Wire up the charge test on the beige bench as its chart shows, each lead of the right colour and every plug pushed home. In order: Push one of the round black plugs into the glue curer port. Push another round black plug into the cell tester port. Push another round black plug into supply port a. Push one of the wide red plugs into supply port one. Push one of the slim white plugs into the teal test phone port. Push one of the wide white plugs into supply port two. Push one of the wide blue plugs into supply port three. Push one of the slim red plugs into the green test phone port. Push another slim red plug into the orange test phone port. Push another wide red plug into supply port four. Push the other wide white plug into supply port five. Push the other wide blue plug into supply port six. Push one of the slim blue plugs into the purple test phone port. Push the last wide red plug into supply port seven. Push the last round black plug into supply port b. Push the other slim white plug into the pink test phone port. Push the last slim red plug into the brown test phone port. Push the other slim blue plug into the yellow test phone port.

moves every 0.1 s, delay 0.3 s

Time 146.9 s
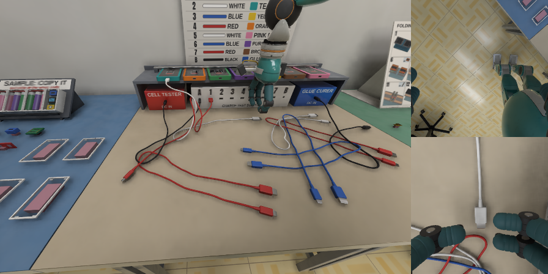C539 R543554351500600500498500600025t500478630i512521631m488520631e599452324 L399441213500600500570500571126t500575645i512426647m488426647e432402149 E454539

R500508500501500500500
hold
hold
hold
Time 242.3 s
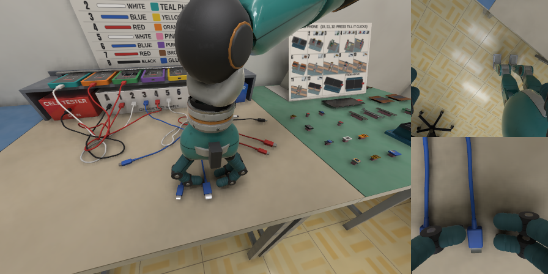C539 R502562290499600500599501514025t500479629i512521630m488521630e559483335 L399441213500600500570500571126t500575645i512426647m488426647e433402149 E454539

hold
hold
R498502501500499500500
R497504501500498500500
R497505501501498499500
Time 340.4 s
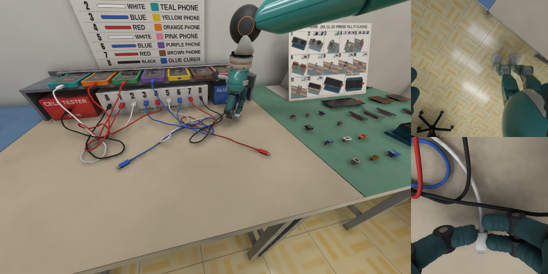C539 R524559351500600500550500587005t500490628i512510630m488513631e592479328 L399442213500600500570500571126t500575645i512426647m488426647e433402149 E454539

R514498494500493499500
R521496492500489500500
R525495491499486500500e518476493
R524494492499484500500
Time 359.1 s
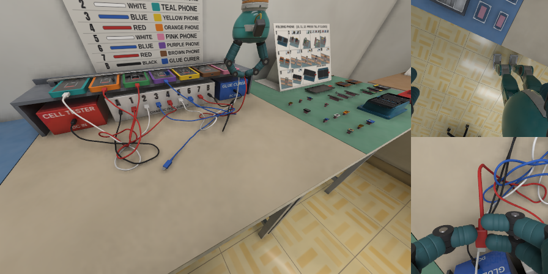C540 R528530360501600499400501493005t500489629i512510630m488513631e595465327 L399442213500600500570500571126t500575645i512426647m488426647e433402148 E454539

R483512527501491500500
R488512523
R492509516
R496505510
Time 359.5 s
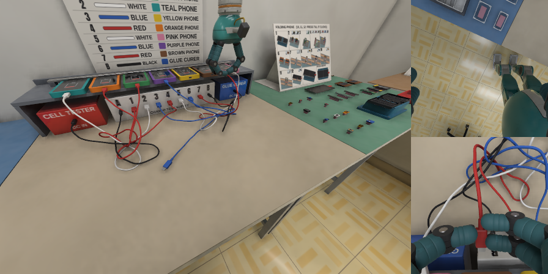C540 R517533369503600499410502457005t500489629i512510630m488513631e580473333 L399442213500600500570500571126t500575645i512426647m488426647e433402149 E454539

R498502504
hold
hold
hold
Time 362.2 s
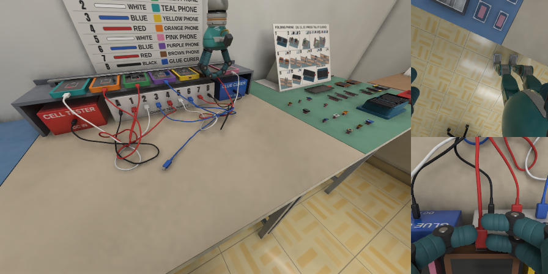C539 R510537383502600500410502456005t500489629i512509630m488513631e567477335 L399442213500600500570500571126t500575645i512426647m488426647e433402149 E454539

hold
R497501506
hold
R497501505t500512493i500490494m500488494
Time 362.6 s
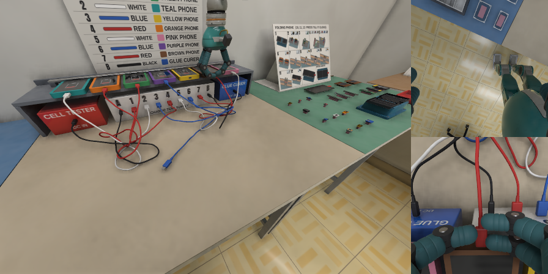C539 R510537384502600500410502456005t500489629i512510630m488513631e566478335 L399442213500600500570500571126t500575645i512426647m488426647e433402149 E454539

R498500503t500504498i500497498m500495498
R499500500t500499500i500501500m500501500
R499500500499500500500t500498500i500502500m500502500
R500500500t500496500i500504500m500504500
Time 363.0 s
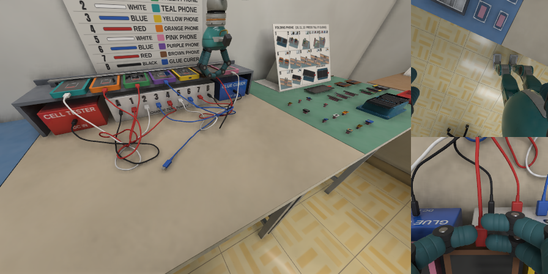C539 R510537384502600500410502456005t500489628i512510630m488513631e566478335 L399442213500600500570500571126t500575645i512426647m488426647e433402149 E454539

R501494498t500496500i500505500m500504500
R502488495m500504500
R506485486500499500500t500495500i500506500m500504500
R509487476500497500500m500502500
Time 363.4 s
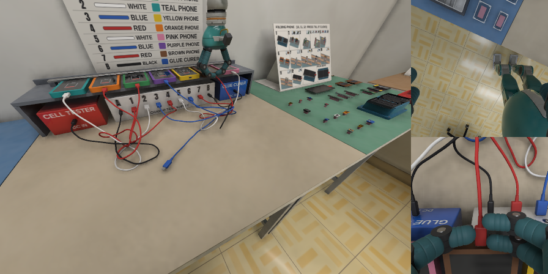C539 R510537383502600500410501456009t500487629i512511630m488514631e566477335 L399442213500600500570500571126t500575645i512426647m488426647e433402149 E454539

R505490469500490500500t500496501
R496494465500481500500
R487498462500472500500e507495499
R482500459499465500500
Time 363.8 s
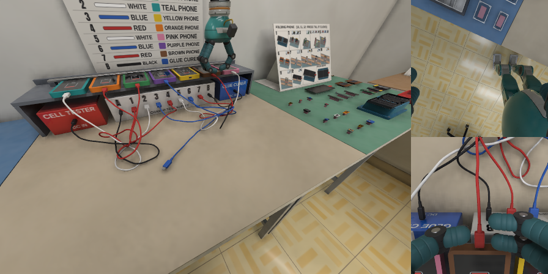C539 R512532377502600500411501454019t500482629i512517630m488519631e573475334 L399442213500600500570500571126t500575645i512426647m488426647e433402149 E454539

R480502457499461500500
R478505455499459500500
R478510455499459500500
R477515455499459500500
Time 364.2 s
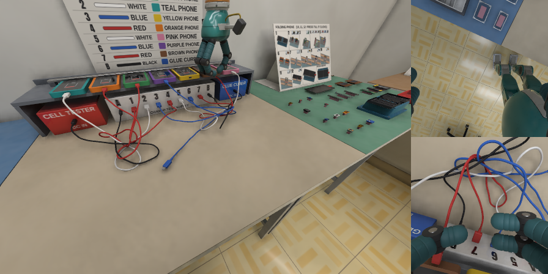C539 R507530361501600501436502423022t500480630i512519631m488519631e577473334 L399442213500600500570500571126t500575645i512426647m488426647e433402149 E454539

R477518455499459500500
R477519455499459501500
R478520455499459501500
R478519454500459500500
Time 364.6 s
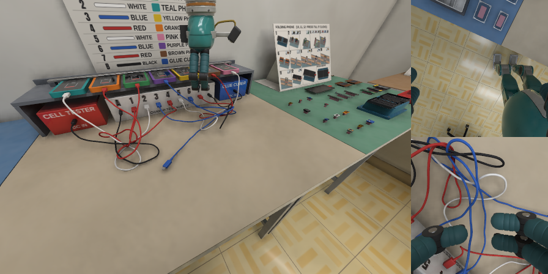C539 R497534341501600501493501400022t500480630i512519631m488519631e572477334 L399442213500600500570500571126t500575645i512426647m488426647e433402149 E454539

R478518456500460500500
R479518458499462500500
R482516464499467500500
R486513471500474500500
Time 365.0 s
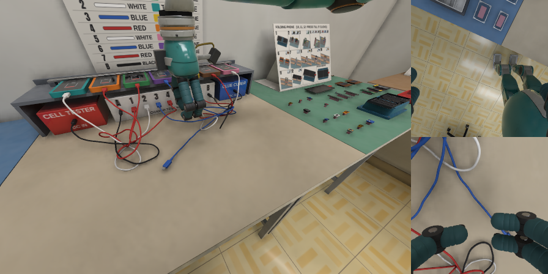C539 R487542321500600501553501415022t500480630i512519631m488519631e561484334 L399442213500600500570500571126t500575645i512426647m488426647e433402149 E454539

R490510480500482501500
R494509488499489501500
R498505494499495500500
hold
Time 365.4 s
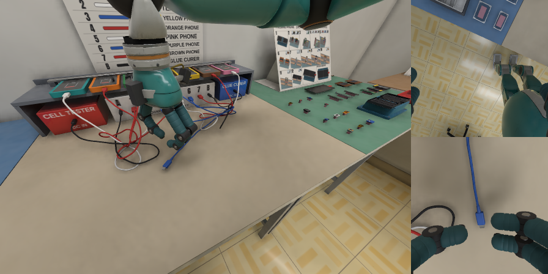C539 R479549305500600500587500451022t500480630i512519631m488519631e549490332 L399442213500600500570500571126t500575645i512426647m488426647e433402149 E454539

R500500500500500500500
hold
R500501501
R501508503
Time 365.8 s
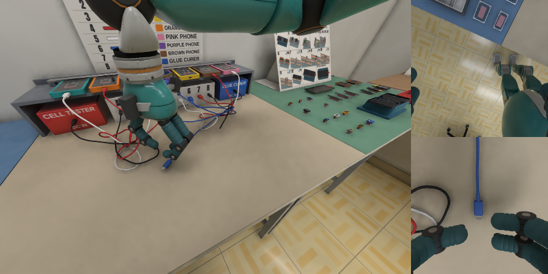C539 R478552302500600500592500460022t500480630i512519631m488519631e547491331 L399442213500600500570500571126t500575645i512426647m488426647e433402149 E454539

R502516506500499500500
R502523507
R502527507501499500500
R502525505
R501517502500499500500
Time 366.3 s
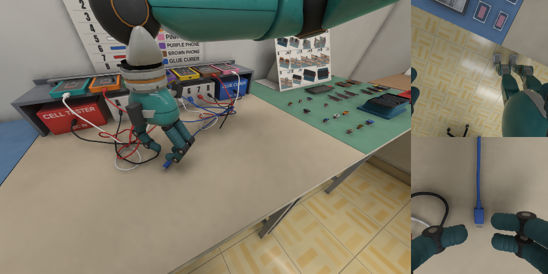C539 R478556304500600500592500461022t500480630i512519631m488519631e548493331 L399442213500600500570500571126t500575645i512426647m488426647e433402149 E454539

R500508500
hold
hold
Rt500505500i500496500m500496500
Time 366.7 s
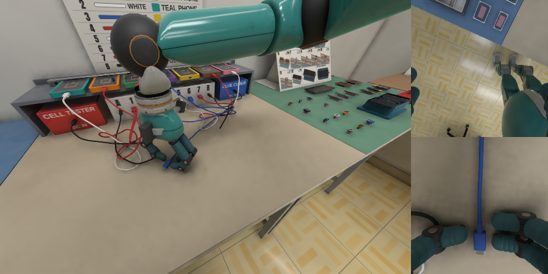C539 R479565305500600500593500462022t500480629i512519630m488519630e549497330 L399442213500600500570500571126t500575645i512426647m488426647e433402149 E454539

R500501500m500495500
Rt500501500i500498500m500498500
Rt500505498i500496499m500497499
Rt500510494i500492496m500493496
Rt500514492i500489495m500489495
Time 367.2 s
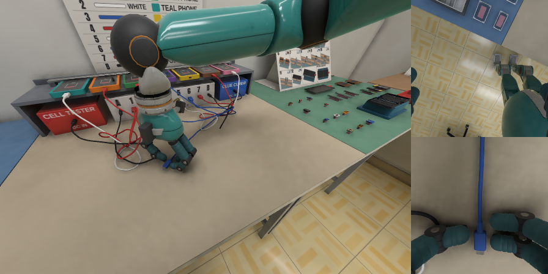C539 R479565305500600500593500463016t500483629i512517630m488516630e549497330 L399442213500600500570500571126t500575645i512426647m488426647e433402149 E454539

Rt500513493i500490495m500489495
Ri500491496m500488495
Rt500513493i500491495
R500500500t500513492i500490495m500487494
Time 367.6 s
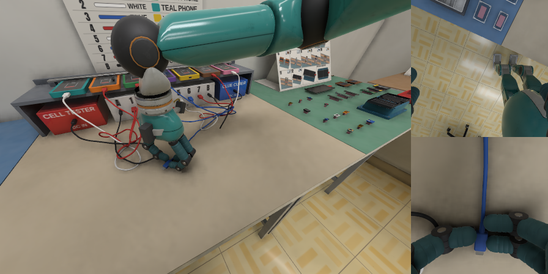C539 R479565305500600500593500462007t500489626i512511628m488513629e549497330 L399442213500600500570500571126t500575645i512426647m488426647e433402149 E454539

R500497500i500489494m500486493
R501492500t500513491
R500486500
R500482499
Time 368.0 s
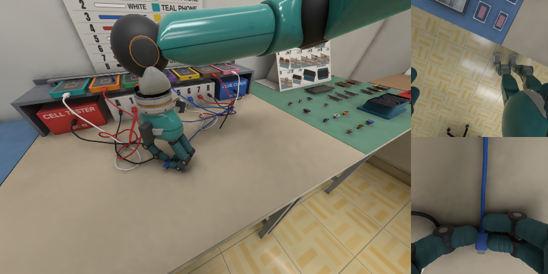C539 R479565305500600500593500462005t500490627i512511629m488514630e549497330 L399442213500600500570500571126t500575645i512426647m488426647e433402149 E454539

R500481500
R500482500
R500485500
R500490500
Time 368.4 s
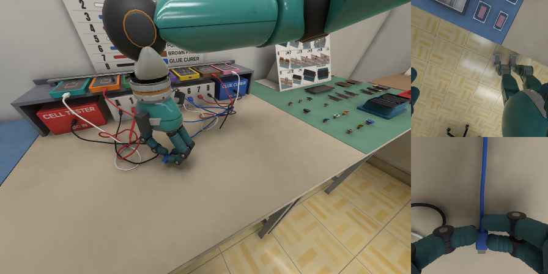C539 R479559305500600500593500462005t500490628i512510629m488514630e549494331 L399442213500600500570500571126t500575645i512426647m488426647e433402149 E454539

R500495500
R500498500
hold
hold
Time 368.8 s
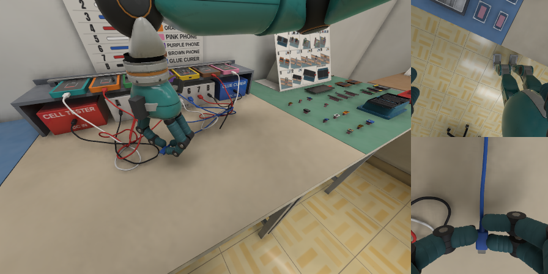C539 R479553305500600500593500462005t500490628i512510629m488514630e549491332 L399442213500600500570500571126t500575645i512426647m488426647e433402149 E454539

hold
hold
hold
R500500499
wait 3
R500493502500503500500
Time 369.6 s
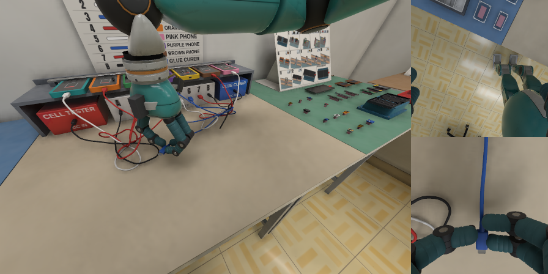C539 R479553305500600500593500462005t500490628i512510629m488514630e549491332 L399442213500600500570500571126t500575645i512426647m488426647e433402149 E454539

R502486504500507500500
R504482509500516500500
R507482515500526500500
R509480520500535500500
R510479522500540500500
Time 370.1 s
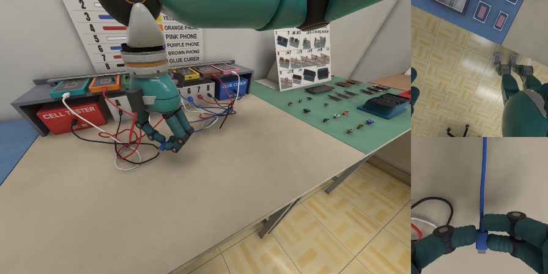C539 R479550306500600500591500458005t500490628i512510629m488514630e550489332 L399442213500600500570500571126t500575645i512426647m488426647e433402149 E454539

R511478523500542499500
R511478525500543499500
R510481527501542500500
R510485528501540500500
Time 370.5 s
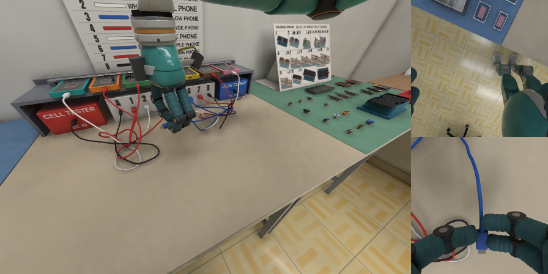C539 R483541314500600500560500420005t500490628i512510629m488514630e555485334 L399442213500600500570500571126t500575645i512426647m488426647e433402149 E454539

R511490531501538500500
R512494535501537500500
R512496540501539500500
R513497542502541500500
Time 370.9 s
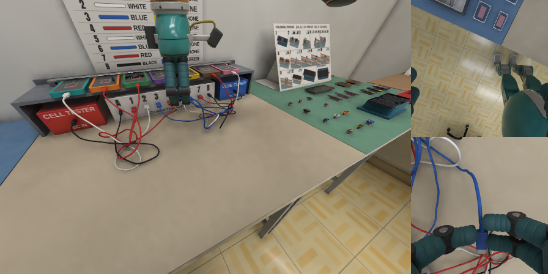C539 R487533325500600501501501400005t500490628i512510629m488514630e562481335 L399442213500600500570500571126t500575645i512426647m488426647e433402149 E454539

R512497541502539500500
R510498538501535500500
R507501535501529499500
R502504534501523499500
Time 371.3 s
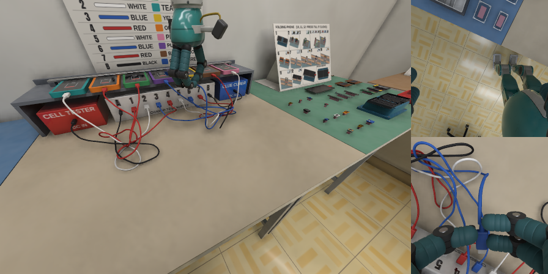C539 R493531342501600502445502417005t500490628i512510629m488514630e567478335 L399442213500600500570500571126t500575645i512426647m488426647e433402149 E454539

R495509532501514500500
R491514529501506500500
R491513522
R492508515
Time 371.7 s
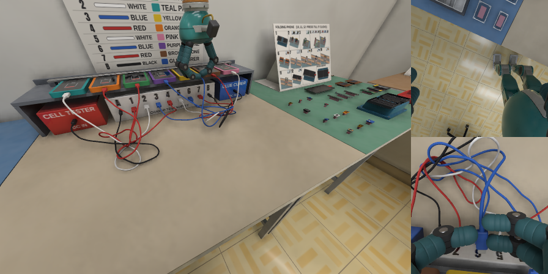C539 R496531358503600502414503449005t500490628i512510629m488514630e566478335 L399442213500600500570500571126t500575645i512426647m488426647e433402149 E454539

R496504507
hold
hold
R500500500
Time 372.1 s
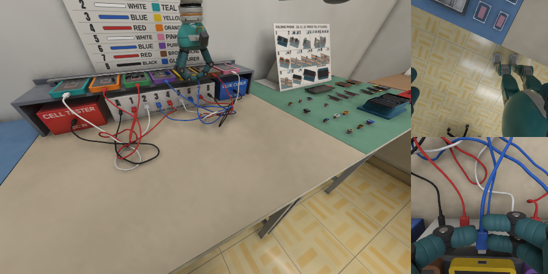C540 R493536368503600502411504454005t500490628i512510629m488514630e559480335 L399442213500600500570500571126t500575645i512426647m488426647e433402149 E454539

hold
R499500501
R498500503
R498501505500501500500
R498501505
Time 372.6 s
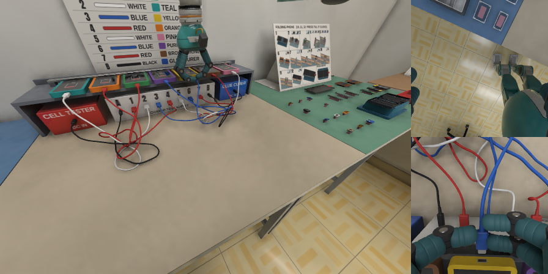C539 R493536369503600503411504454005t500490628i512510629m488514630e559480335 L399442213500600500570500571126t500575645i512426647m488426647e433402149 E454539

R498501504
R498501504
R498502503
R499502503
